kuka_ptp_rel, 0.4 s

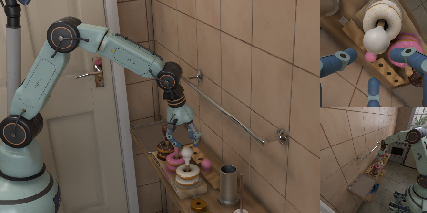R joints 17 17 93 12 49 -143, 517 -134 178, 21 4 -98, -49 87 -7, 50, tips 0 -33 146, 29 17 146, -28 16 146. Torso joints 189. Base. Camera 233 -1442 903, 14 90 -40, 98 -18 -7

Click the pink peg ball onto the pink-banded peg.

PTP_REL {A1 -3.81, A2 2.20, A3 -2.36, A4 -0.17, A5 -0.34, A6 -11.78}
GRIP(50.6)
